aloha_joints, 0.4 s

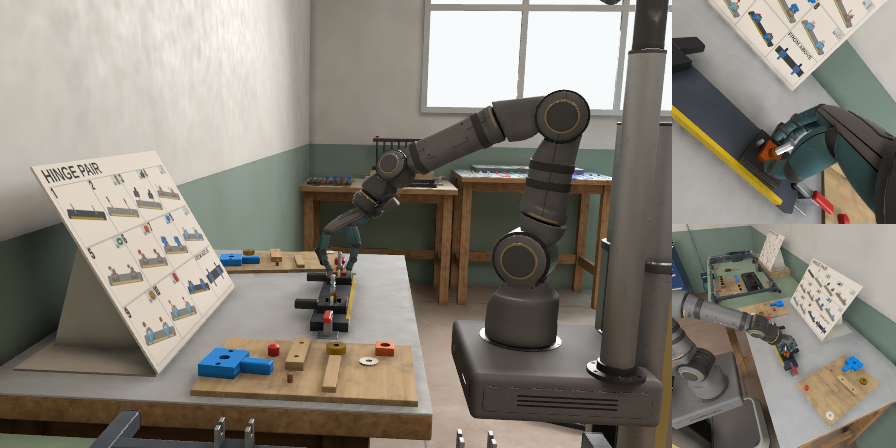R joints 26 -18 12 133 29 31 -35, 408 -29 49, 0 5 -100, 100 3 0, 27, tips 13 20 104, 21 59 106, 6 60 105. Torso joints 402. Base. Camera 335 1143 327, 7 -98 -17, -100 -7 2
[0.452, -0.306, 0.205, 2.329, 0.511, 0.547, -0.610, 0.33, 0.013, 0.020, 0.104, 0.021, 0.059, 0.106, 0.006, 0.060, 0.105, 0.402, 0.000, 0.000, 0.000]

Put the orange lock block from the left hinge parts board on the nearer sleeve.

[0.456, -0.318, 0.205, 2.318, 0.503, 0.569, -0.599, 0.52, 0.013, 0.010, 0.105, 0.020, 0.069, 0.106, 0.005, 0.069, 0.105, 0.402, 0.000, 0.000, 0.000]
